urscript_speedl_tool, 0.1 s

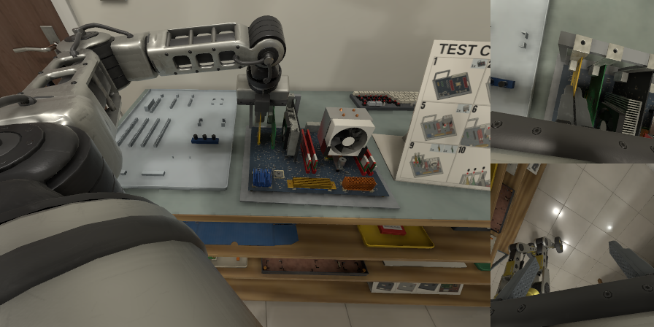R 515 102 -196, 0 100 0, 69 0 -72, 110. L 40 289 472, 2 92 38, 100 0 -5, 1. Base. Head 46 45. Camera 375, 0 70 71, 100 0 0

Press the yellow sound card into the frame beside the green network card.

speedl(in_tool([0.000, 0.000, 0.000, 0.00, 0.00, 0.00]), a=5) # right
rq_move(0) # right
speedl(in_tool([-0.016, -0.010, 0.036, -0.04, -0.01, -0.02]), a=5) # left
rq_move(255) # left
set_base([0.000, 0.000, 0.00])
set_head([0.00, 0.00])
